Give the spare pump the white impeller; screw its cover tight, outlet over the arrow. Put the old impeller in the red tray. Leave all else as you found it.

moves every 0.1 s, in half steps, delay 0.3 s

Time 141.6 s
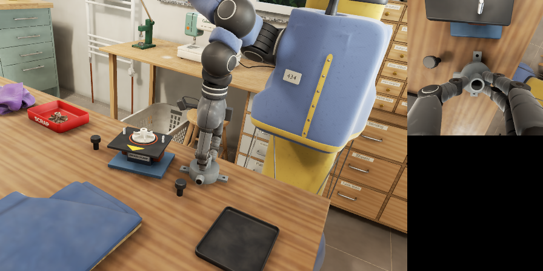C528 R513606422501600503523496597023t500477677i515522679m485522679e459482507

Rt500513495i500491497m500489496
Rt500517493i500489496m500487495
Rt500516494i500489496
Rt500511496i500492497m500490497
R502486501
R502464501
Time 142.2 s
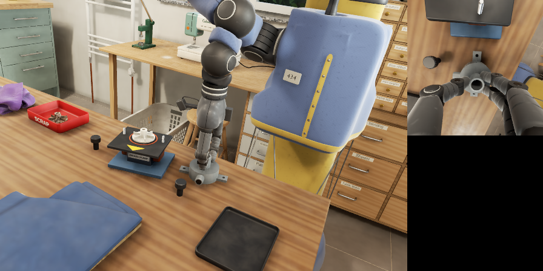C528 R513606422501600503523496597018t500479676i515519678m485520678e459482507

R503436499e516466517
R504410500
R502394501t500512496i500491497m500489496
R495388502t500514495i500490496m500488495
R472400506502500501500t500515494i500489496m500487495e520456540
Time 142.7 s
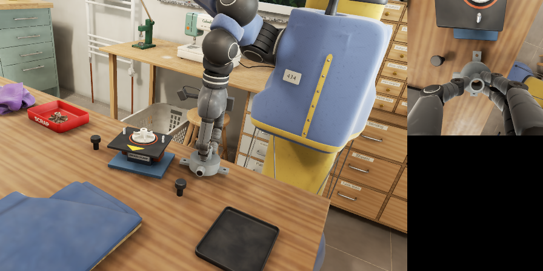C528 R513595422501600503523497597019t500479676i515520678m485520679e462475512

R440422511e511462549
R412452517e510460555
R398478519e500472552
R394492521e487494543
R392498520501498503500e476510537
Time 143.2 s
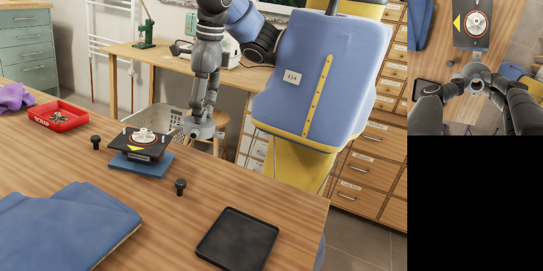C528 R501573425501600504522496597018t500479676i515519678m485520678e466464524

R400506518e475516530
R418522518e474520520
R446534512e477522509
R477536506e476530499
R497526501e476532494
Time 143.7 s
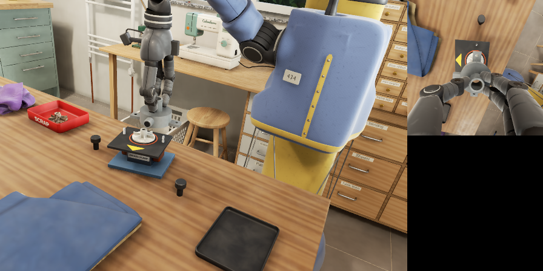C528 R474574430501600504522496598018t500479676i515519678m485520678e461465534

hold
R504500500
hold
hold
hold
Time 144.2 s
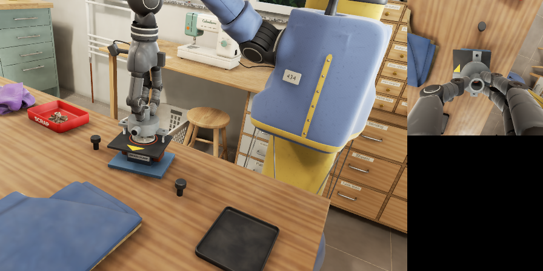C528 R470580430501600504522496598018t500479676i515519678m485520678e457470534

R502498501500498500500
R502498501501498498500
R504502502501498498500
R504506500
R504508500
R502508501
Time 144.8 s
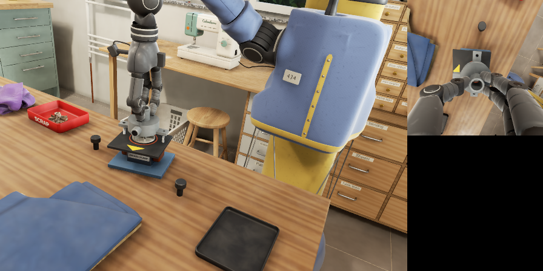C528 R470581431501600504520496598018t500479676i515519678m485520678e457470534

R502508501
R502508501
R504508500
R504508500
R502508501
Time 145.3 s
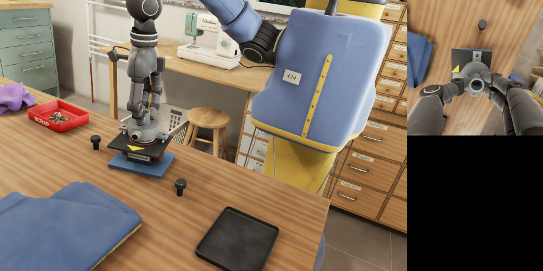C528 R470584431501600504520495598018t500479676i515519678m485520678e456472533

R502508501
R502508501
R502506501
hold
hold
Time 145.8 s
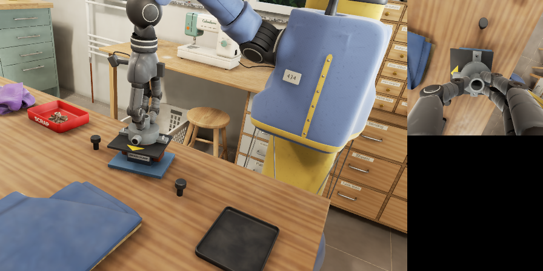C528 R470587431501600504520496598018t500479676i515519678m485520678e455473533

R502496501
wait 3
R504498500t500509497i500493498m500492498
Rt500502500i500499500m500499500
Rt500499500i500501500m500501500
R502498501t500498500i500502500m500502500
Rt500497499i500503499m500503499
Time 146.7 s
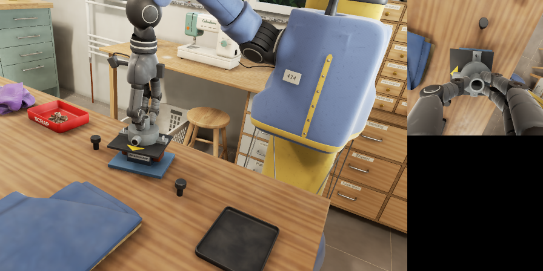C528 R470587431501600504520496598019t500479676i515520678m485520679e455473532

Rt500496500i500504500m500504500
Rt500497500i500504500m500504500
hold
R502490501m500501500
R502472501
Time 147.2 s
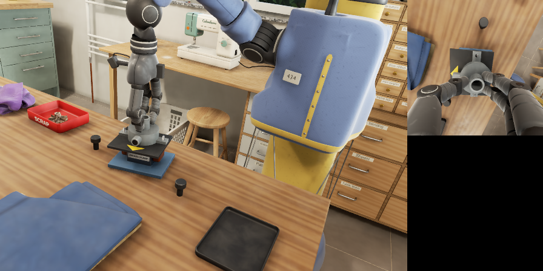C528 R470587431501600504520496598028t500474676i515524678m485525678e454473532

R493456505500494500500
R466448514498478499500
R435456525498464499500e502482539
R414474531496452498500e495490545
R404492533496446500500
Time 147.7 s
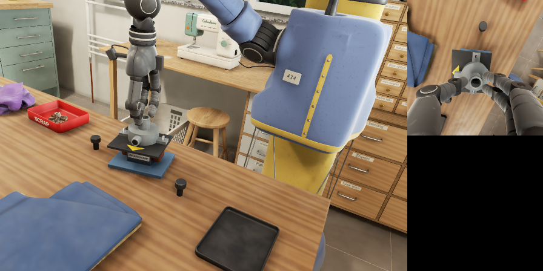C528 R467580432501600504513496599030t500473677i515526678m485526679e456470536

R400508536496444503500
R409526531496448503500
R431554525499460502500e460550520
R452578518499472502500e452566509
R477588509499486502500e457562500
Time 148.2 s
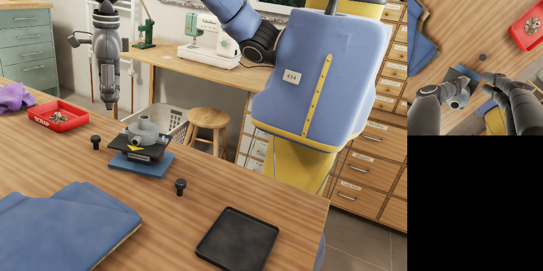C528 R442580440501600500467500594030t500473677i515526678m485526679e452471548

R496576503e462562496
R506554501e465558498
R504532502e477540497
Re489518499
R504500500
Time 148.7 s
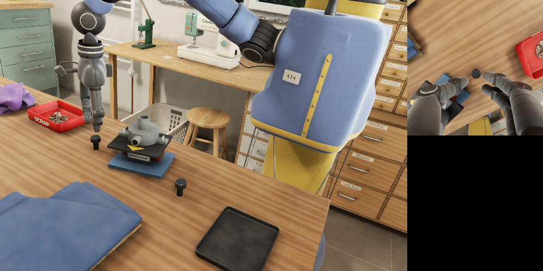C528 R435600443500600500456500590030t500473677i515526678m485526679e442486548

R504496500
hold
hold
R501514498
R502530496
R501536498
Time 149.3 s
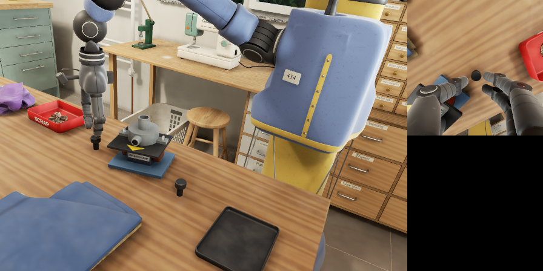C528 R435602443500600500456500590030t500473677i515526678m485526679e441488549

R503530499
R504516502
hold
hold
R503496499
